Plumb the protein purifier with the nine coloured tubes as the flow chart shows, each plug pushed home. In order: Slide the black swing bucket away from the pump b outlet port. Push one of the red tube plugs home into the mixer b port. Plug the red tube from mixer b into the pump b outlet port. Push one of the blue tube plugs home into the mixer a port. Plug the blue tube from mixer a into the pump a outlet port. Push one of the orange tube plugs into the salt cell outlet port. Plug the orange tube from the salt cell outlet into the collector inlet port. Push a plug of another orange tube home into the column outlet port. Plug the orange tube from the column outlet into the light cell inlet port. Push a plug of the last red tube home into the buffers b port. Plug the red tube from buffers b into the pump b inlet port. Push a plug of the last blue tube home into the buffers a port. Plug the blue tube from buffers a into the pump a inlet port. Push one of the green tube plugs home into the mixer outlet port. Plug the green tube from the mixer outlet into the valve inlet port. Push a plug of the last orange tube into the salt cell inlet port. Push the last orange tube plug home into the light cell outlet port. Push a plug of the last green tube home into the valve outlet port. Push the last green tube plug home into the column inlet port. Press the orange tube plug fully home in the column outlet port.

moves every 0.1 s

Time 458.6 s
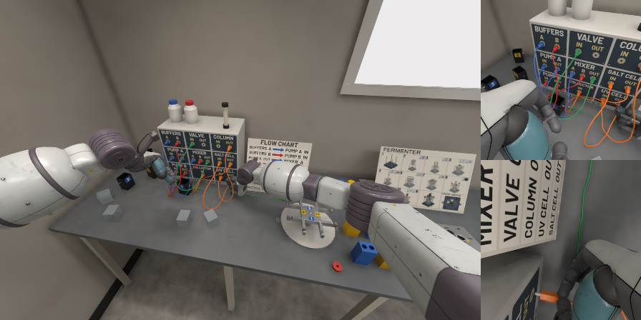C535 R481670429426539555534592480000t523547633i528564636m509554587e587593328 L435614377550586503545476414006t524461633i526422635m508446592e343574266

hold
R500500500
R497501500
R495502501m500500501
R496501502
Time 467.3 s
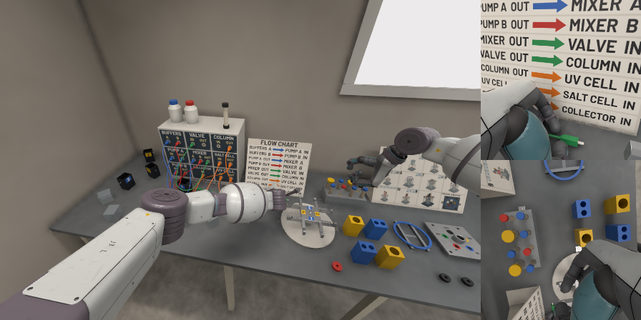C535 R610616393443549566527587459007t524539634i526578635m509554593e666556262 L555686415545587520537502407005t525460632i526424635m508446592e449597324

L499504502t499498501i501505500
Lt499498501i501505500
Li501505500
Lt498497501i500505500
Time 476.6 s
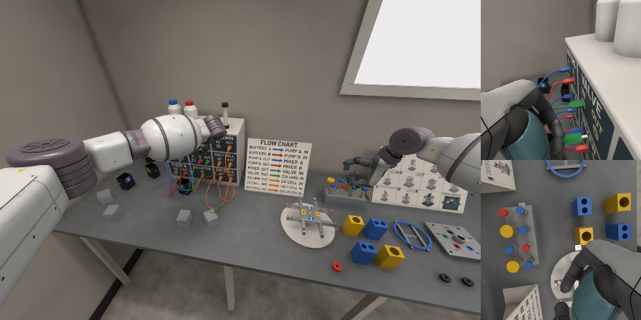C535 R605618393441551563530586459007t524539634i526578635m509554593e665556265 L446623436502591540600500496000t522453633i528437636m509444578e401559325

R452518502496487495500
R448519502496487496500
R448518502496487497500
R448517501496488497500
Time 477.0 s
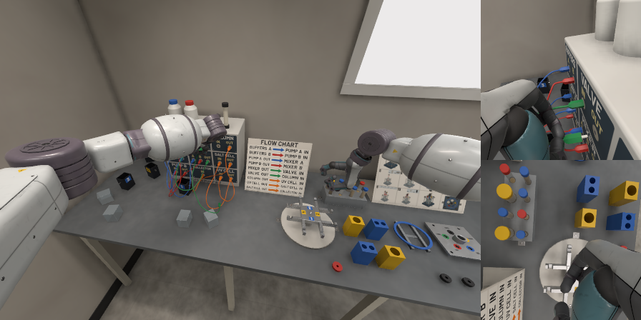C535 R584626393434558547543581461007t524539634i526578635m509554593e659561278 L446624436502592540600500496000t522453633i528437636m509444578e401559325

R448517500496489498500e480509533
R447518500496490499500e479507532
R447518501497490499500e477511532
R448518501497491498500e474513531
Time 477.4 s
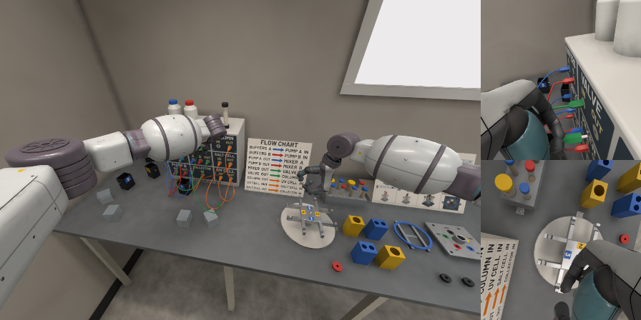C535 R561634392429562533551578464007t524539634i526578635m509554593e649565292 L446623436502591540600500496000t522453633i528437636m509444578e401559325

R449520500497492498500e472513531
R449520500497492498500e470512531
R449523499497492497500e468513532
R449524500498493495500
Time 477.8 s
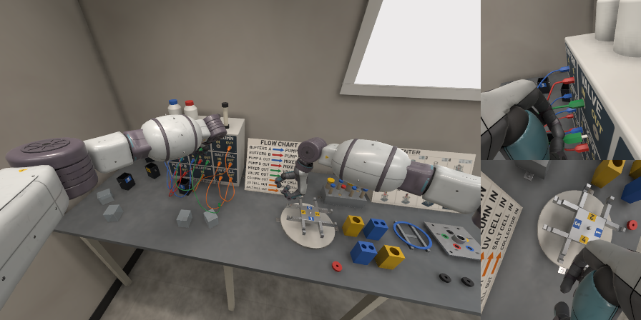C535 R539643392428565521558575467007t524539634i526578635m509554593e636571306 L446624436502592540600500496000t522453633i528437636m509444578e401559325

R449523500499493493500
R450525500500493492500
R451527500501494491500
R451528499502494490500
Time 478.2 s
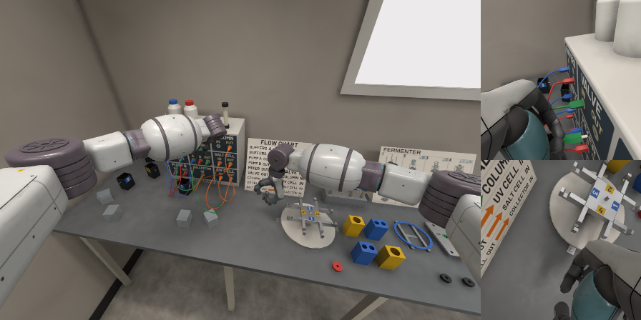C535 R518654391433573514569567473007t524539634i526578635m509554593e619576318 L446623435502592540600500496000t522453633i528437636m509444578e401559325

R451527500503494489500
R450526501504495488500e445506527
R449525501505496488500
R449522502505497488500 L500500500
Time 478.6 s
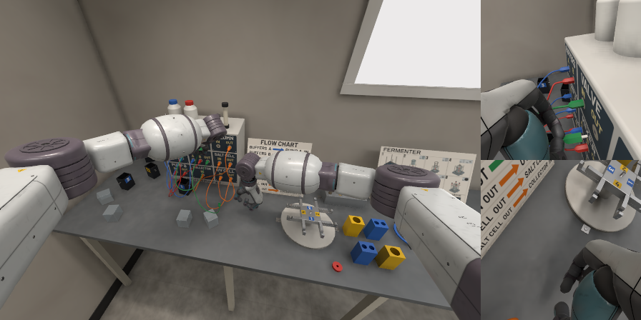C535 R500665391444582512579558481007t524539634i526578635m509554593e596580329 L446623435502592540600500496000t522453633i528437636m509444578e401559325

R449520502505498489500
R455516503505499491500
R463512504504500493500
R473508506
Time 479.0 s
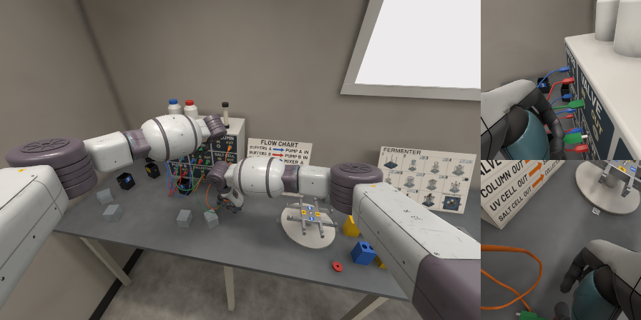C535 R479674393457589517588546487007t524539634i526578635m509554593e572583335 L446624435502592540600500496000t522453633i528437636m509444578e401559325

R480505507501500498500
R490503506501500499500
hold
R500501500
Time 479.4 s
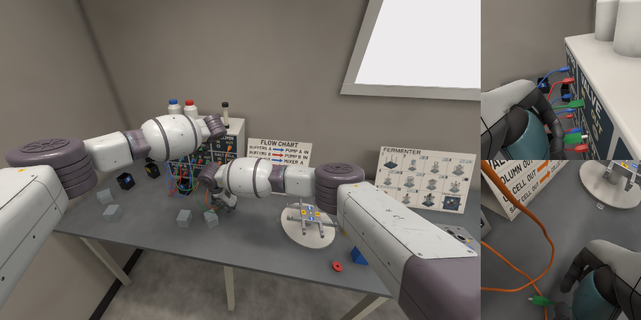C535 R473676395458589517589544487007t524539634i526578635m509554593e565583336 L446623436502592540600500496000t522453633i528437636m509444578e401559325

R500500500
hold
hold
R499505502
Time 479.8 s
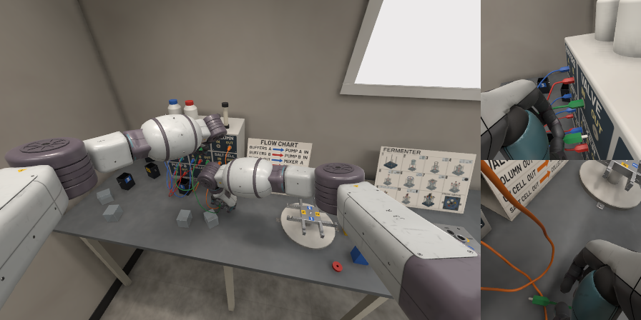C535 R473676395458589518589544487007t524539634i526578635m509554593e565583336 L446623436502592540600500496000t522453633i528437636m509444578e401559325

R497511505500499500500
R496513505
R496512504
R497509503
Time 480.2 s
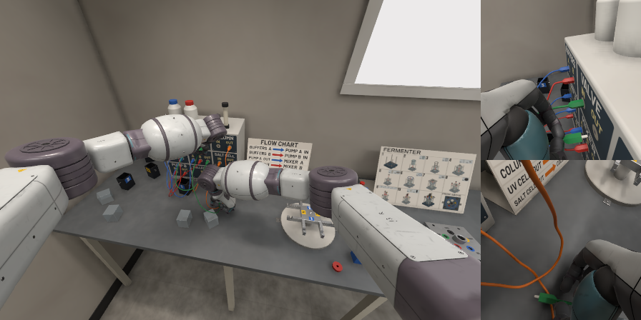C535 R472681397458589517589544488007t524539634i526578635m509554593e561586335 L446623435502592540600500496000t522453633i528437636m509444578e401559325

R498507501
R499504501
hold
hold
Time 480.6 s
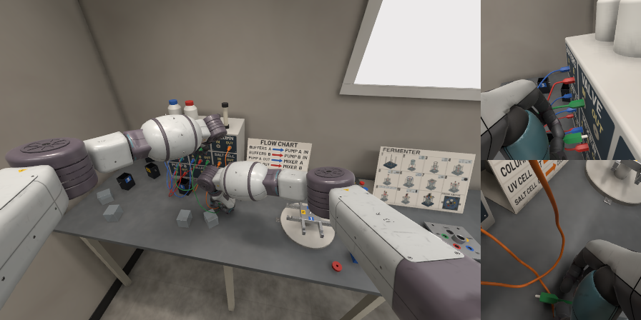C535 R471682398459589517589543488006t524539634i527577635m509554593e559586336 L446623436502592540600500496000t522453633i528437636m509444578e401559325

Rt500502500i500499501
Rt500504500i500496501
Rt500504500
Rt500504499i500496500
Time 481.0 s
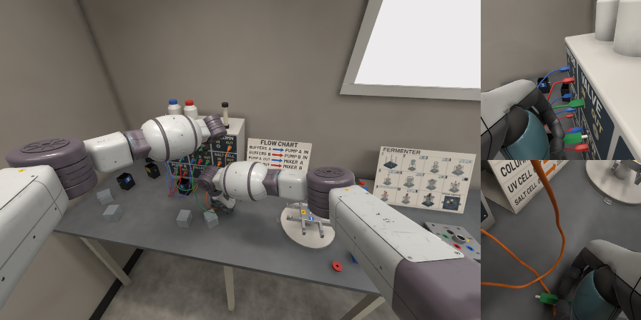C535 R471682397459590517589543488001t524543634i527573635m509554593e559586336 L446624436502592540600500496000t522453633i528437636m509444578e401559325

Rt500504499i501496500
R499502500t500503500i501496501
Rt500503500i500496501
Rt500503500i500496500
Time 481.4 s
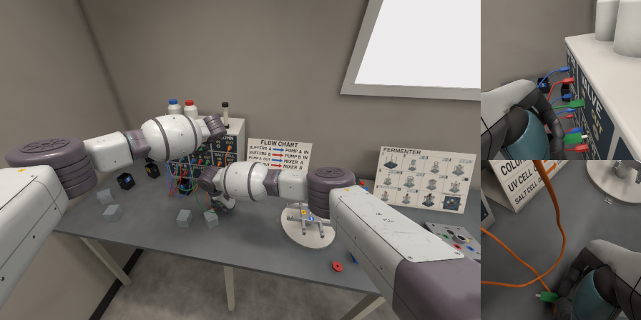C535 R471682397458589517589544488000t524546633i527568636m509554593e560587335 L446623436502592540600500496000t522453633i528437636m509444578e401559325

Rt500504500i500496500
Rt500504500i501495499
Rt500500499i501495499
Rt500502499i500498499
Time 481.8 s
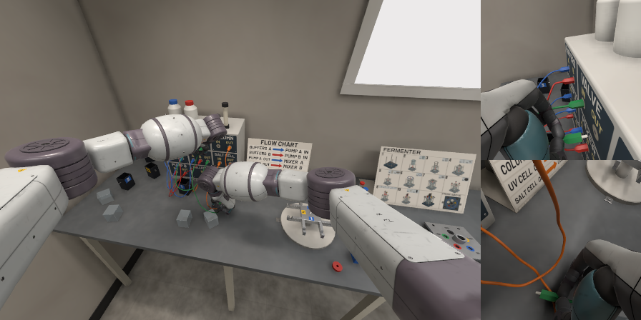C535 R471682397458589517589544488000t524546634i528566636m509554593e560587335 L446623436502592540600500496000t522453633i528437636m509444578e401559325

Rt502512493i502489493m500500497
Rt503520489i504483488m500499496
R500499500t502517491i503485491
R501495499t501512494i502489494m500500496
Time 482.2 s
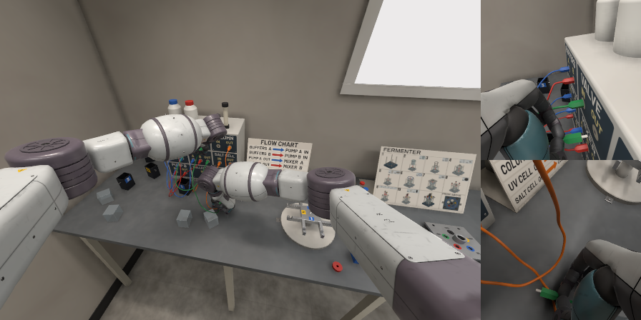C535 R471682397458589517589544488000t525549633i528565635m509553589e560587335 L446623435502592540600500496000t522453633i528437636m509444578e401559325

R501490499m500500496
R503486499i502489493m500500496
R504484498m500500496
R506482498m500500496
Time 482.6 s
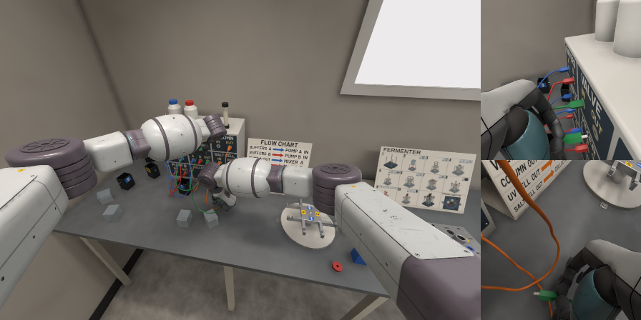C535 R473676397458589518589544488000t526549634i531565636m509554584e563584336 L446623436502592540600500496000t522453633i528437636m509444578e401559325

R506484498m500500496
R504491500t499509495i498491495m500500497
R501498500t499507496i498494496m500502498
Rt499504498i498496498m500501501
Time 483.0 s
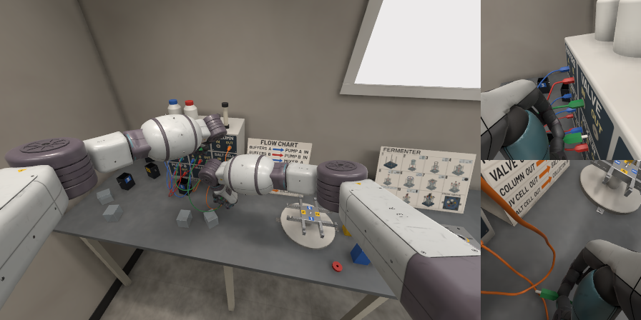C535 R474672396458589517589544488000t524549633i528565636m509555580e566582336 L446624436502592540600500496000t522453633i528437636m509444578e401559325

Rm500500504
Rm500500505
Rm500500504
Ri501495497
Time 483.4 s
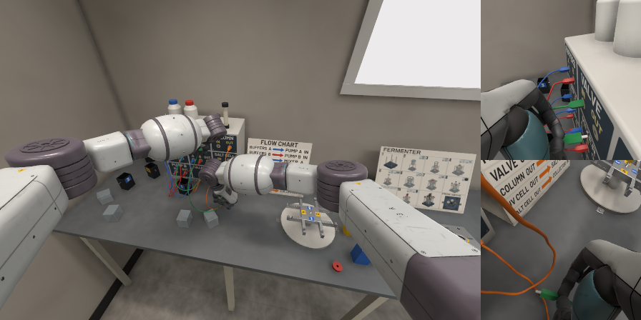C535 R474672396458589517589544488000t524549634i528565636m509555586e566582336 L446623436502592540600500496000t522453633i528437636m509444578e401559325

Rt500506497
Ri501494497m500500499
Rt501507496
Ri502493496m500500498
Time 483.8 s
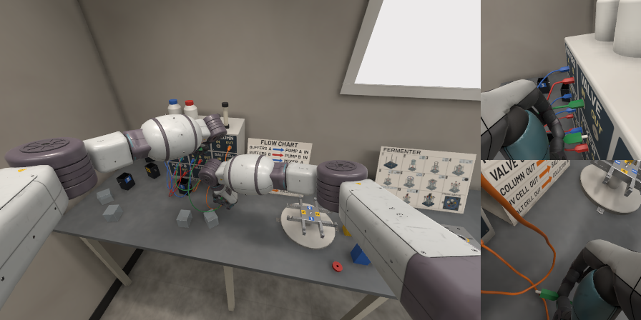C535 R474672396458589517589544488000t524549634i528565636m509555585e566582336 L446623436502592540600500496000t522453633i528437636m509444578e401559325

Rt501508496 L500498500
Ri502492495m500500498 L501495502
Rt501509495 L501493503
Ri500491495m500500498 L502495503
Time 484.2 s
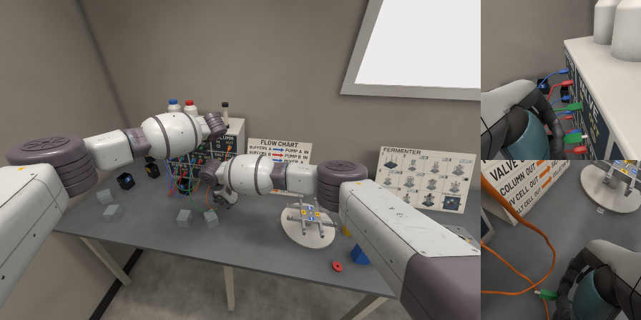C535 R474672396458589517589544488000t525549634i529565636m509555583e566582336 L446621436502592540600500496000t522453633i528437636m509444578e401558325

Rt500510495 L501499503
Ri501490494m500501498 L501500504
Rt501511494 L500500504
Ri502489494m500501498 L501499504
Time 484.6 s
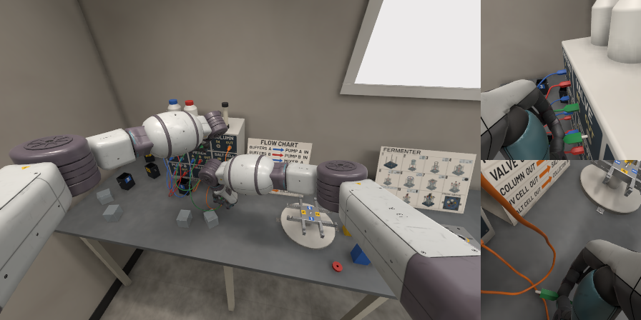C535 R474672396458589517589544488000t524549633i528565636m509556581e566582336 L446621438502592540600500496000t522453633i528437636m509444578e403558326

Rt502512493i503489493 L501500503
Rm500500498 L501500502
L502499502t504489495
L503497501t503490496i502511493m500500502
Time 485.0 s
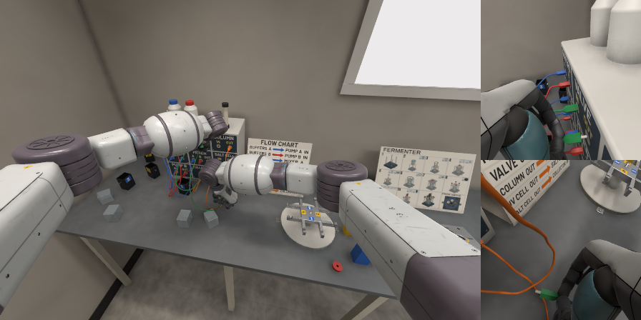C535 R474672396458589517589544488000t524549633i528565636m509556579e566582337 L447621439502592540600500496000t522452633i528437636m509444579e404558326

L504495501i503512492m500500503
L504495501t503489495m500501503
L505496501i502513491m500501503
Lt504488494
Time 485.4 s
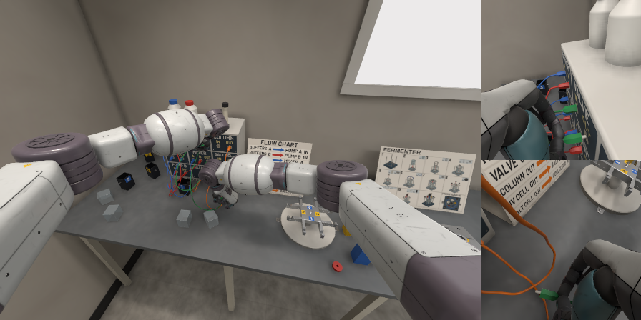C535 R474672396458589517589544488000t524549633i528565636m509556579e566582336 L448619438502592540600500496000t522452633i528437636m509446582e404557326

R500500500 Lm500500502
Lt504487493i503514490
L501500502
Lt504486493i503515489
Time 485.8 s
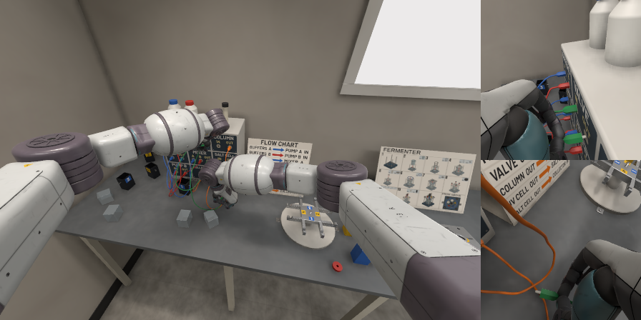C535 R474672396458589517589544488000t524549633i528565636m509556579e566582337 L448619438502592540600500496000t522452633i528437636m509445584e404557327

hold
Lt504485492i503516488
Lm500500499
Lt504484491i503517487
hold
Lt505483491i504518487
Lm500500499
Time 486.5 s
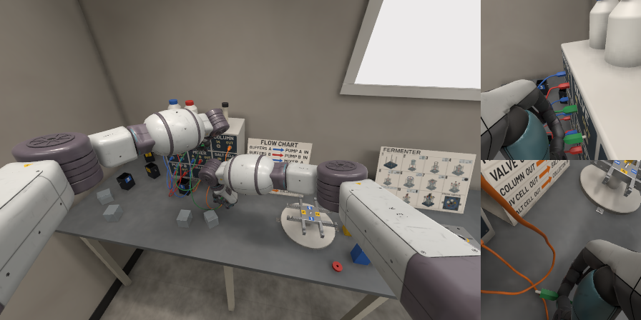C535 R474672396458589517589544488000t524549633i528565636m509556579e566582337 L448619438502592540600500496000t522452633i528437636m509445583e404557327

Lt505482490i504519486
hold
Lt505481489i505519485
Li505520485m500499499
Lt505480488i505520484
Li505521484
Lt505479488m500500499
L502500503i505522483
L502501507t505478487
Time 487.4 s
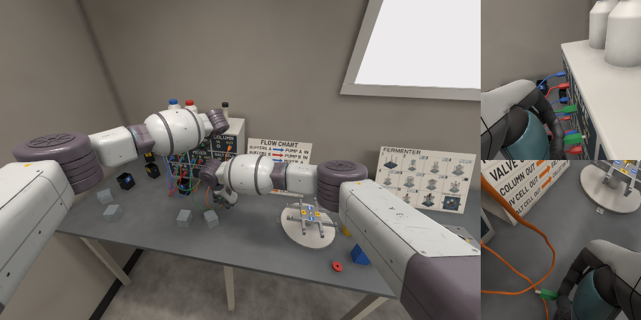C535 R474672396458589517589544488000t524549633i528565636m509556579e566582337 L448619439502592540600500496000t522452633i528436636m509444581e405557327

L503501510m500500499
L504501511t506478486i506523481
L505500513t506477486
L504502513i506524481m500500499
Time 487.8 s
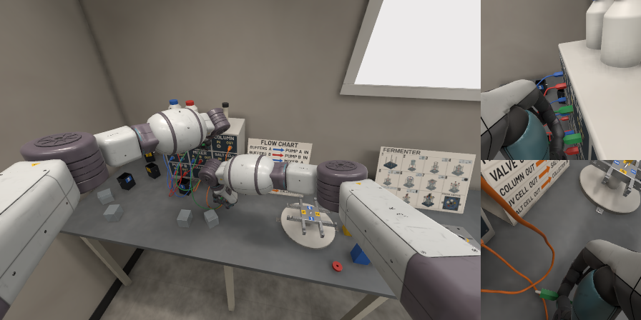C535 R474672397458589518589544488000t524549633i528565636m509556579e566582337 L449619441501592540600500496000t522451633i528436636m509444580e407557328

L504502513
hold
hold
hold
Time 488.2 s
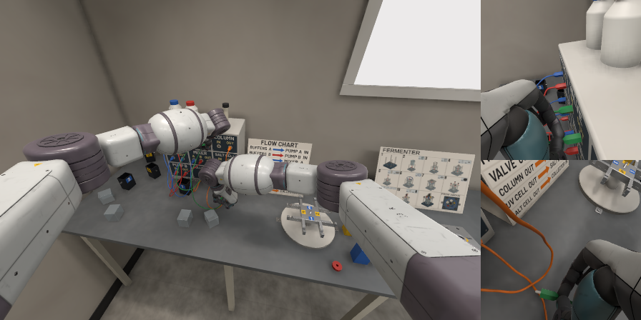C535 R474672397458589518589544488000t524549633i528565636m509556579e566582338 L449619442502591540600500496000t522451633i528436636m509445579e408557329

L503501507
L502501501t506477486
L502501500t505484490i504516487m500500503
Lt503498497i501500495m500502508
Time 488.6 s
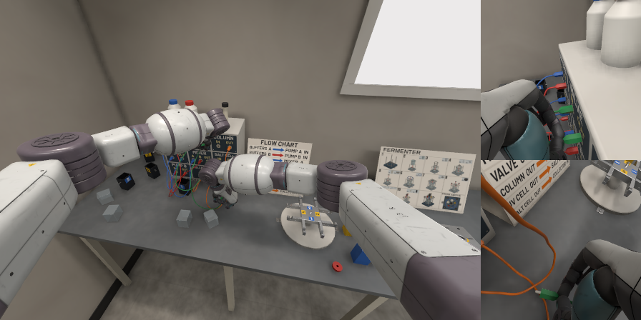C535 R474672396458589517589544488000t524549633i528565636m509556579e566582336 L448619440502591541600500496000t522451633i528436636m509445580e406557327

Lt502509501i499488499m500500509
Lt502510501i498486499m500500506
Lt503512502i498487501m500500507
Lt501506501i499495501
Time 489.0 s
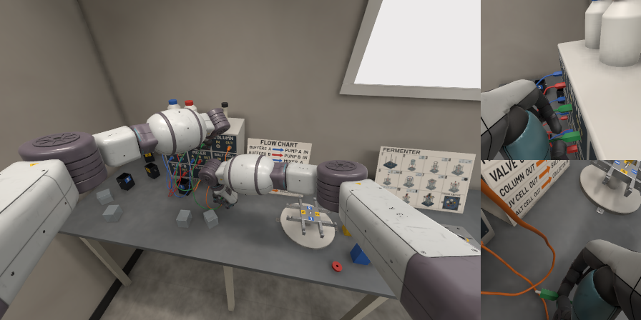C535 R474672396458589517589544488000t524549633i528565636m509556579e565582337 L449619440502591540600500496004t524459633i527424635m509445588e406557327

Lt500501500
Li500502500
hold
Lt500499500i500501500
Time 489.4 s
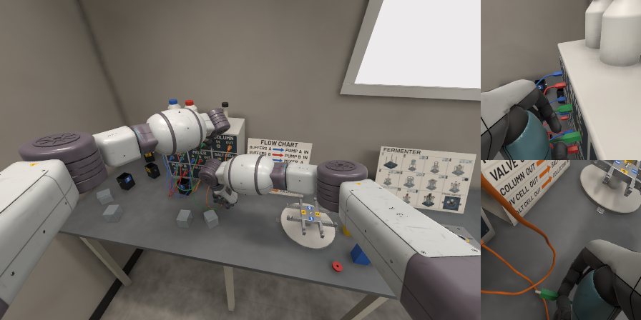C535 R474672396458589517589544488000t524549633i528565636m509556579e566582336 L449619440502592540600500496007t524462633i526422635m509446593e406557327

hold
L500499500
L500494500
L499487499
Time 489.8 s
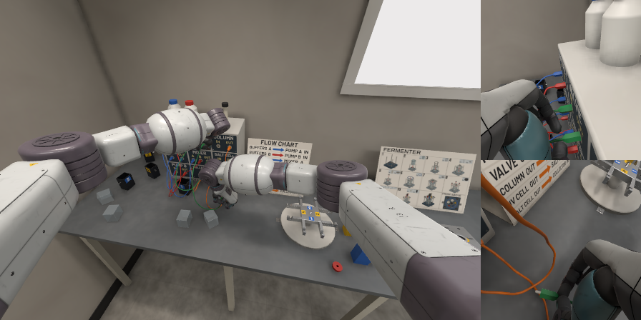C535 R474672396458589517589544488000t524549633i528565636m509556579e566582336 L449619440502592540600500496006t524461633i526422635m509446593e406557327

L492480490501503498500
L482476481501506496500
L467478477502510493500
R498497499 L457482475504513491500
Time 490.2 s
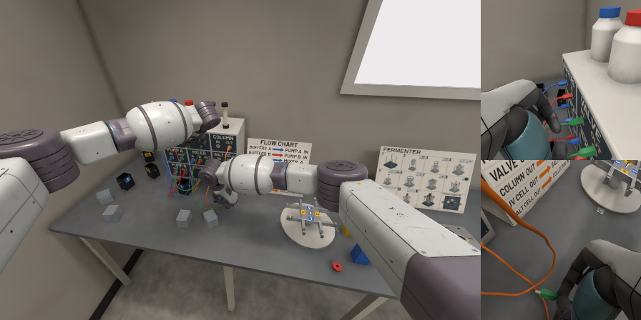C535 R474672396458589517589544488000t524549633i528565636m509556579e565582336 L442610434510590542599495488006t524461633i526423635m509446593e390552320

R499485499 L451485474504514490500
R500470499501500499500 L450485474504514490500
R501457499502501497500t502513493i503488492 L451484474504512492500
R501452497503502495500 L452485473504509493500
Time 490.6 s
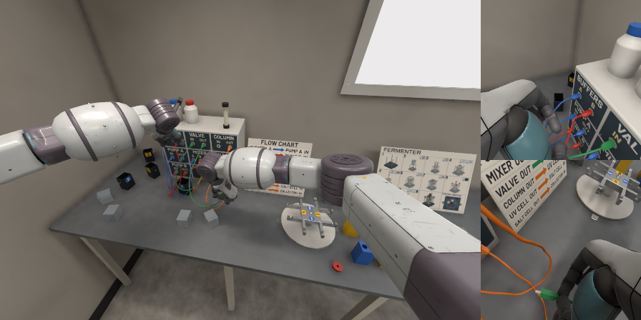C535 R474661396460589519590543489000t524549633i528565636m509556579e568576338 L423603424529585544594484469006t524461633i526423635m509446593e363552300

R499449500504503493500t502515492i503485491 L452485473503506494500
R497449504505503492500t503518490i504483489 L452484474502504495500
R493450509506504492500t503520488i504481487 L452485474500502495500
R490451514506504491500t504522486i505479485 L453485475499500495500e474491459
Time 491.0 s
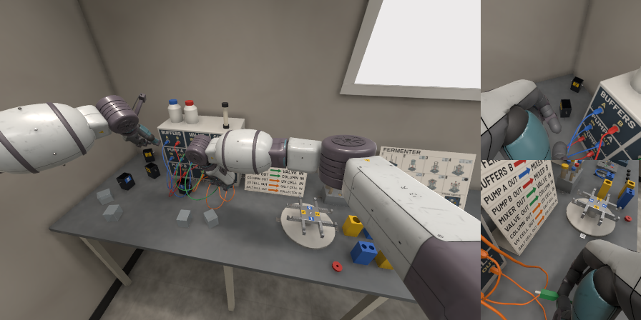C535 R474642397469591526593536488000t524549633i528565636m509556579e564564341 L406597414537582544590480462006t524461633i526423635m509446593e347551280

R489454519507504490500t504524484i505477483 L454485475497498496500
R488457524508504489500 L457485475496497496500
R490471532508504489500 L463490478496496496500
R491482541508505489500t504523485i505479484 L471491484496497497500
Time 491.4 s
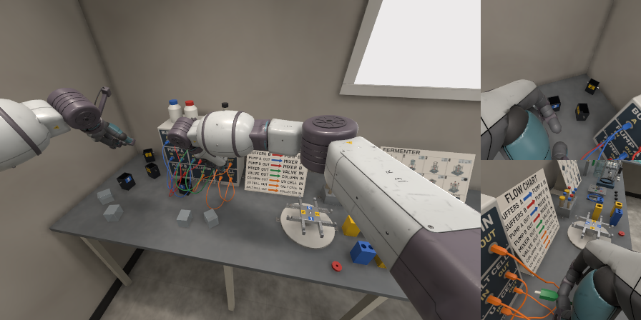C535 R470623409485591539596522485000t525550633i528564635m509556579e548553343 L385591402541581542590471467006t524461633i526423635m509446593e339548266

R495493542508505489500t503521488i504481487 L484495492
R497500538508504491500t502518489i503483488m500500501e459506495
R501503531506502494500t502516491i503485491m500500502e472514496 L501500500
R504502524503501497500t501513492i502488492m500499503e483511497
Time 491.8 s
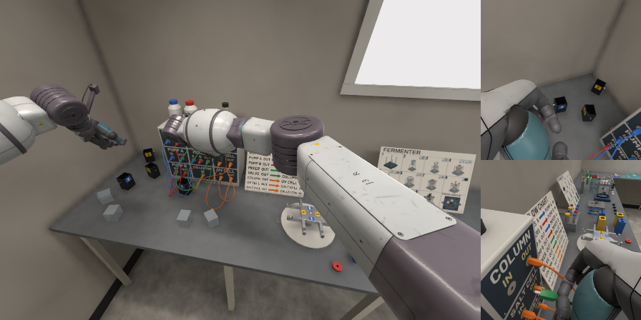C535 R469622425500588547598511481000t525549634i528565636m509556580e531554340 L381590399542581541590469469006t524461633i526423635m509446593e338547262

R505499518502500499500t501511494i502490494m500499503e489504498 L501498500500499500500
R504499513t500508495i501492495m500499503
R501501507t499506497i498494497m500500504
Rt498507496
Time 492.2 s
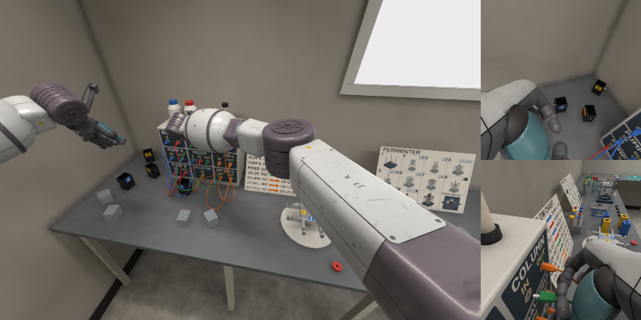C535 R470621431500588548598510481000t525548634i530565636m509554584e527555340 L381589400541581541590469470006t524461633i526423635m509446593e337547263

hold
Rt500505497i500495497m500500501
Rt501506497
Ri501494497
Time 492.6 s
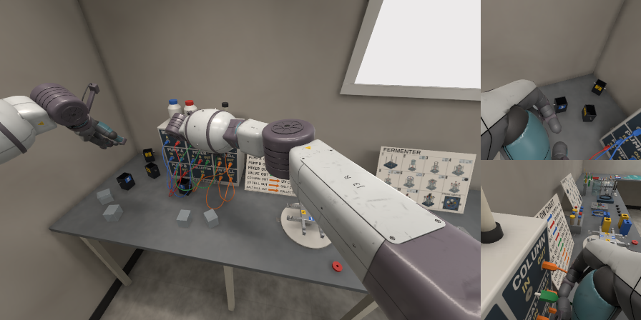C535 R470622431500588548598510481000t524548634i528565636m509555586e527555339 L381589399541581541590469470006t524461633i526423635m509446593e338547263

hold
Rt501507496m500500499 L500500500
Rt501508496i501494496
Ri501493496
